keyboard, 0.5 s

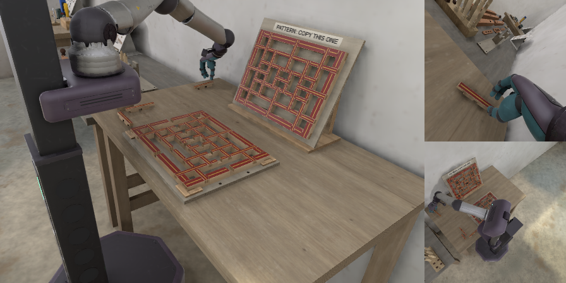R -4 504 1494, 9 99 14, -68 -4 73, 22, tips 15 28 125, 24 65 126, 6 65 125, -10 40 66, -22 39 60. Base. Camera 1377, 1 50 87, 100 -3 0

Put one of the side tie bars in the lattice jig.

> f14 s1
